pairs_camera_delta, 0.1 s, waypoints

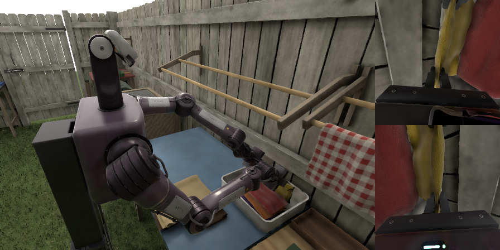R 463 276 948, 68 41 61, 56 -83 -8, 10. L 397 207 1051, 68 41 61, -56 83 7, 10. Base. Camera 811, -1 -90 -44

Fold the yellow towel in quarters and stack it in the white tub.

R: position x=-23 y=+11 z=-8 rotation rx=+0.2 ry=+0.2 rz=-0.8 grip=-3 | L: position x=-24 y=+11 z=-8 rotation rx=-1.5 ry=-1.0 rz=+2.2 grip=-2 | base forward=+0 left=-1 turn_left=+0.0
